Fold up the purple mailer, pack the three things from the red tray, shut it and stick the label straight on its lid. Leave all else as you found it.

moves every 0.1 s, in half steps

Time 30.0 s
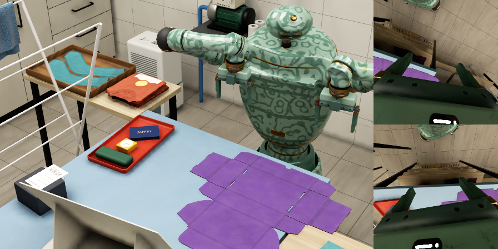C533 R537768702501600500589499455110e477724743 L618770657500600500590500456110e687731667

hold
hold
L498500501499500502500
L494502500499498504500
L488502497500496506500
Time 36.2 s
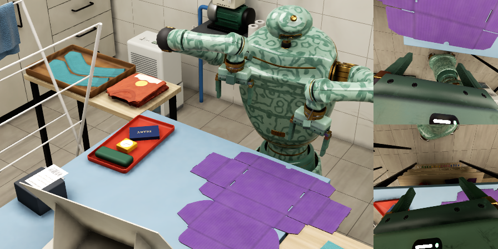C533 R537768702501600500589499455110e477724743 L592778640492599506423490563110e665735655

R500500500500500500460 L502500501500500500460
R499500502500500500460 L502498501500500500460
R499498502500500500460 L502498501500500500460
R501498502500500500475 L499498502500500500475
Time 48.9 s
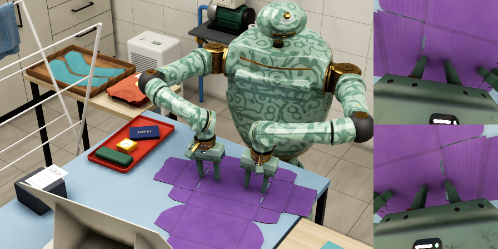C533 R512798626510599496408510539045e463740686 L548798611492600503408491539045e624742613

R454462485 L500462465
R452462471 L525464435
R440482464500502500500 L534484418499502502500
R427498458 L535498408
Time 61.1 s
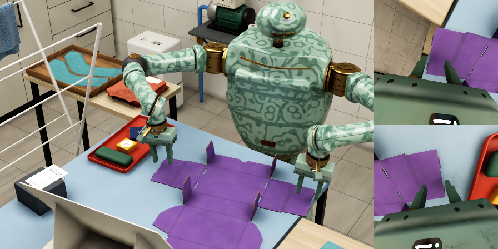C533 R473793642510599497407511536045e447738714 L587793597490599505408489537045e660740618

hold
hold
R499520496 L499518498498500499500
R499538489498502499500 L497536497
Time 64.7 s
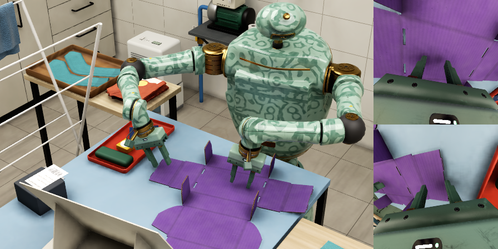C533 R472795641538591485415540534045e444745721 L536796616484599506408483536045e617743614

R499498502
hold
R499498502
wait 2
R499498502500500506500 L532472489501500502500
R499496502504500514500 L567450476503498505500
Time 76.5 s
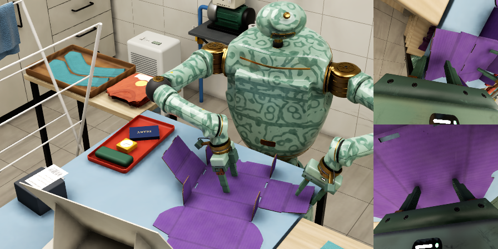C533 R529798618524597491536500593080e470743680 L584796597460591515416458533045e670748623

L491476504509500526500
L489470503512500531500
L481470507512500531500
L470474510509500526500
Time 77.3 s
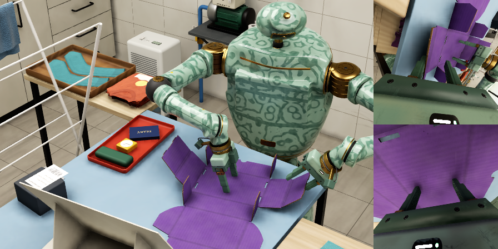C533 R529798618524597491536500593080e470743680 L575783601435571525433430526045e672751625

L446428520501500502500
L431436528
L420446533
L413466533e437482473
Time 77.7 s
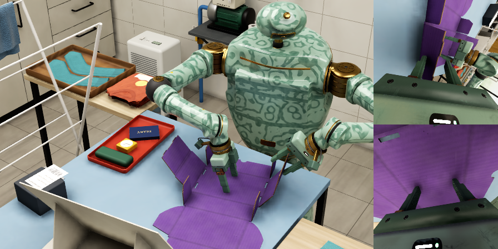C533 R529798618524597491536500593080e470743680 L564771605434571526434430526045e663747619

L411482532e435486475
L423496529
L439502524
L474484509499500498500
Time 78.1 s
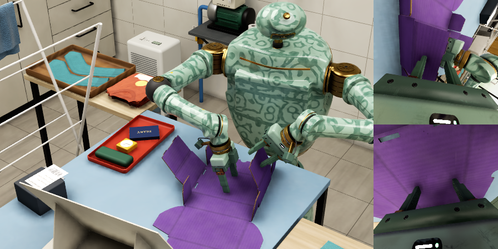C533 R529798618524597491536500593080e470743679 L546768612435571525434430526045e650745615

L509458496495500490500
L533432487491500481500
L537424488491496472500
L527454500501472469500
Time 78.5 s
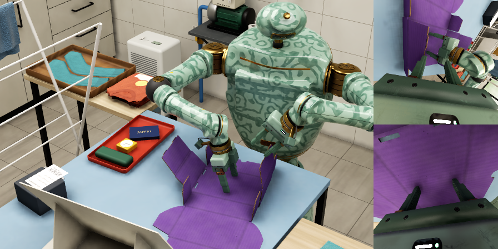C533 R529798618524597491536500593080e470743679 L550756611444580521425440528045e648734615

L518496511510446467500
L516520517513432468500
L515522519513428468500
L514522523515428469500
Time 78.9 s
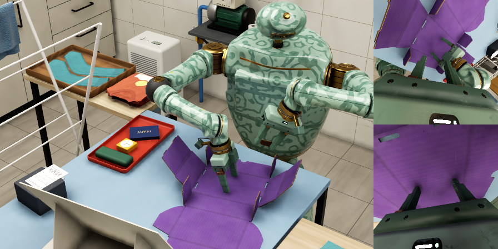C533 R529798618524597491536500593080e470743679 L554757614458591505410459487045e646726616

L515524525515430469500
L521530529513430468500
L523536536513428468500
L530552548513428470500
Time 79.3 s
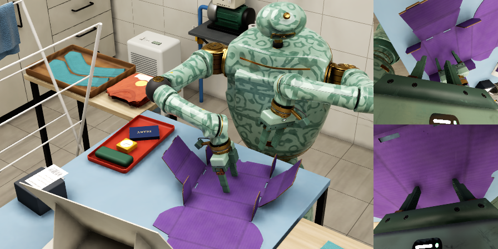C533 R529798618524597491536500593080e470743679 L558764620479598498423482439045e640722616

L537566559512432474500
L541576568511434476500
L539574568511438478500
L524548545506460485500
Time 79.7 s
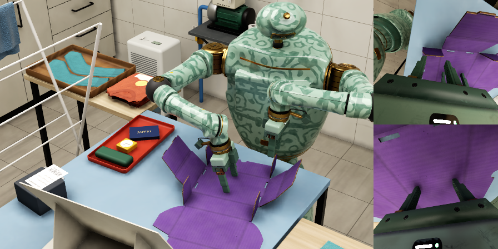C533 R529798618524597491536500593080e470743679 L565776631495600498453496412045e637726615

L510518517
hold
hold
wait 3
L499500498
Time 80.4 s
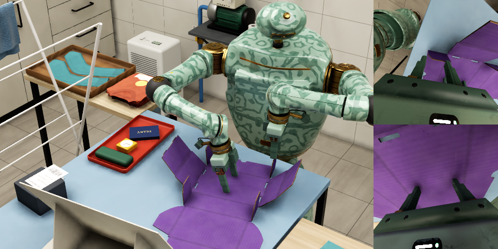C533 R529798618524597491536500593080e470743679 L567780635500600499464499407045e636728614

hold
hold
hold
L503502497502500501519
L504506493
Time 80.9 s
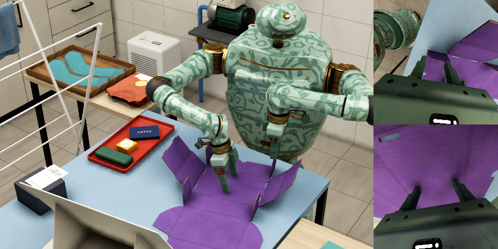C533 R529798618524597491536500593080e470743679 L567780635500600500464500407045e636728614

L500516485
L495526482
L492520477
L489506474
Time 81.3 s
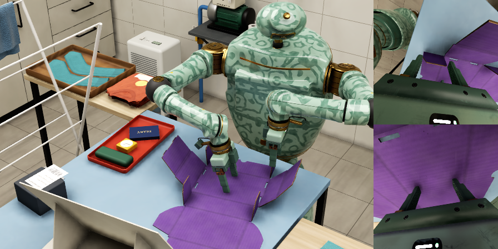C533 R529798618524597491536500593080e470743679 L566785631500600501464500407064e637730614

L488490471
L486484469
L482484461
L479486456
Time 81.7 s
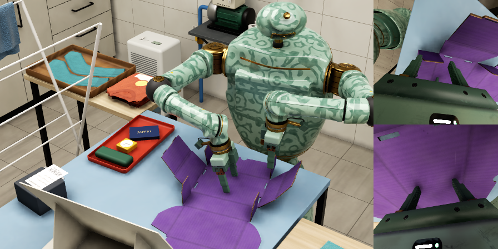C533 R529798618524597491536500593079e470743679 L563781626500600502464502407065e635728614

L479492452
L478498448
L476506445
L475514449
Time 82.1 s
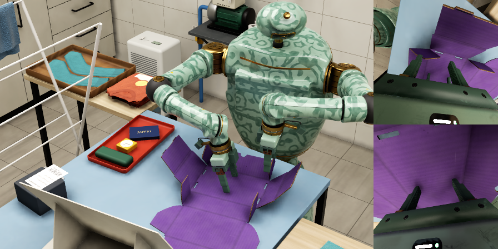C533 R529798618524597490536500593079e470743679 L559778617500600503464502407065e631726614

L478522454
L485526460
L487528465
L487532467
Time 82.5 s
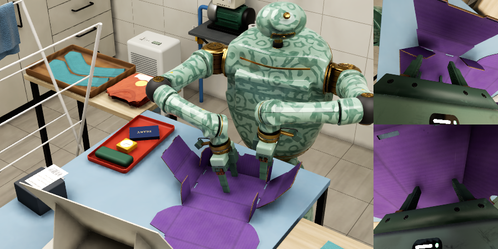C533 R529798618524597490536500593079e470743679 L555780609500600502464502407063e627727614

L486534469
R501504502 L489536472496500499500
R503472505497500495500 L494530484
R506434508495500488500 L499520496
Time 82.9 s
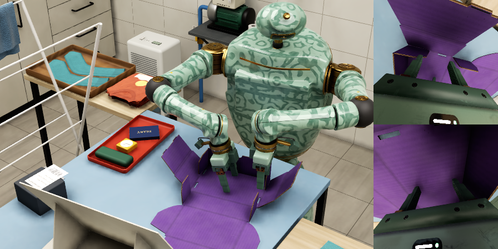C533 R529797618525596490536500593080e469743680 L553784603501600502464503407064e624729614

R505404510494500486500
R508406515496500486500
R519430535495500488500 L501506502498500501500
R533458558495500488500
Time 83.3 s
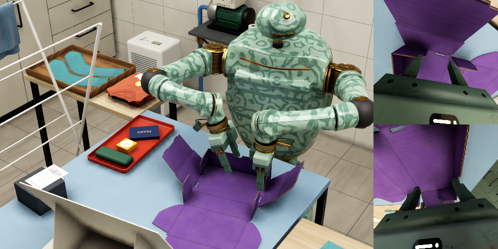C533 R531779622534593486537500593080e465737684 L553784603500600501464501407064e624729614

R544494565496500491500
R544524555498500493500
R542556527499498496500
R536572504 L500506500
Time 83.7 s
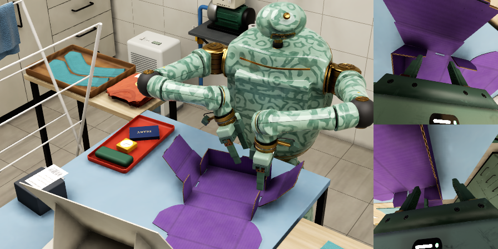C533 R540782633539591484537501593080e462742687 L553784603500600501464501407063e624729614

R523554494
hold
hold
hold
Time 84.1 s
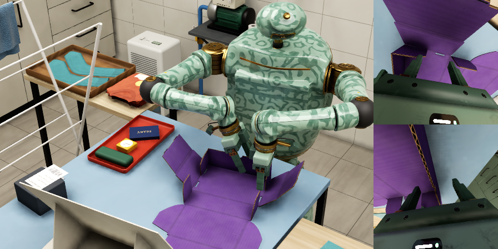C533 R543789632540591484536500593080e464746685 L553784603500600501464501407064e624729614

R500500500500500500460
R500500500500500500460
R500500500500500500460
R500500500500500500460
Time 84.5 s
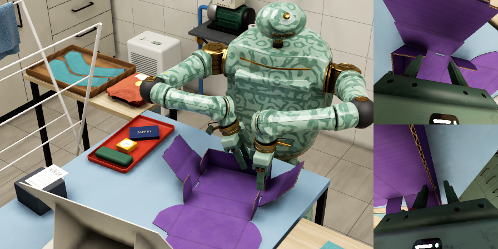C533 R543789632540590484536500593038e464746685 L553784603500600501464501407064e624729614

R500500500500500500462
hold
R500500500500500500500
hold
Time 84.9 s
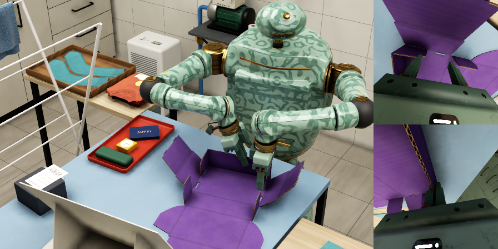C533 R543789632540591485537500593003e464746685 L553784603500600501464501407064e624729614

hold
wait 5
L499492489496500501500
R502502501 L497464468491500504500
R500504500 L487454438486500506500
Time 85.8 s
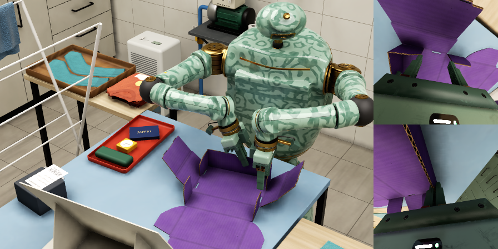C533 R543789632540590484536500593003e464746685 L552782600500600499464499407064e624728615

R500506500 L475472414481500507500
R500508500 L470512410479500506500
R500510500 L475550428483500508500
R500512500 L488554463488500505500
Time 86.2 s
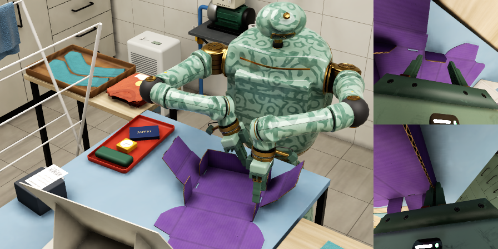C533 R543789632539590484537501593003e464746685 L547784583494599486464485408064e618729615

L502530501
L510502524500500500500
L509486532504500499500
L510482536509500496500
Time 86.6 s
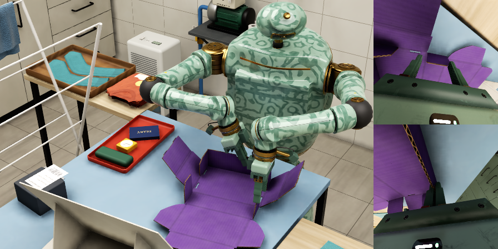C533 R543789632540590484536501593003e464746685 L548784587494599486464484408065e621730614

L511482541514500494500
L513486548516500494500
L515490554519500493500
L517498557517502492500
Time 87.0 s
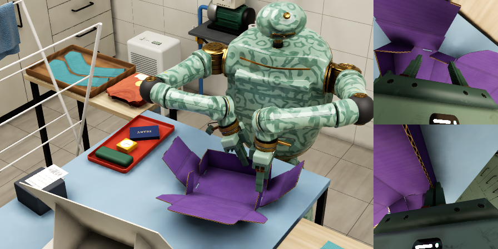C533 R543789632540590484536500593003e464746685 L551779595497600494464493407065e623727615

L515508556517502492500
L515516550514500494500
L515520542514500496500
L514524537512502495500
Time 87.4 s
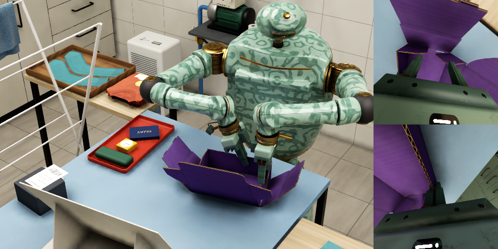C533 R543789632540590484536501593003e464746685 L554779605499600500464499407064e625726615

L513526535512504495500
L511528532512504495500e507510498
L512530531512504495500e507510498
L508526523511504497500
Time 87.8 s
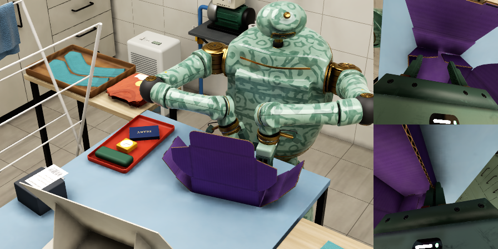C533 R543789632540590484536501593003e464746685 L556782612501600504462504408063e627727614

L503520511509502496500
hold
hold
hold
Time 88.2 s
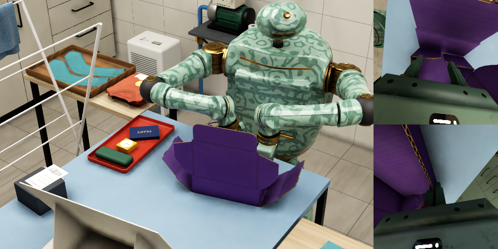C533 R543789632540590484536501593003e464746685 L557783613502600506461506408063e627728614

R501512498502500501540
R501512498502500501540
R501506496501500498525
L501514498
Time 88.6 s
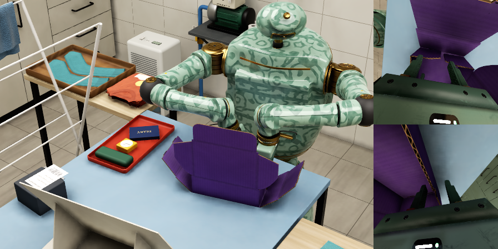C533 R543791632540590484536500593045e464747685 L557783612502600507461507408063e627728614

R491476502500500500500
R475436507
R454414514493494504500
R434420518481482507500
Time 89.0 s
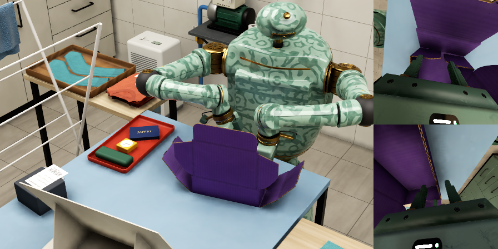C533 R538780633539590483535503594045e461741688 L557783612502600507461507408063e627728614

R416438517472472511500
R401452519463466514500
R397462518458462517500 L501514498500500500500
R397466518457458519500
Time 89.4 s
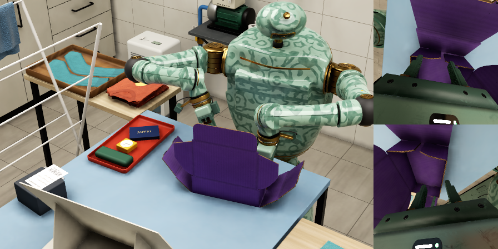C533 R516768638536587466508533594045e450736706 L557783612502600507461507408063e627728614

R398470514458456517500e460502609
R395478511456450516500
R394488506458446517500
R397494503460444517500
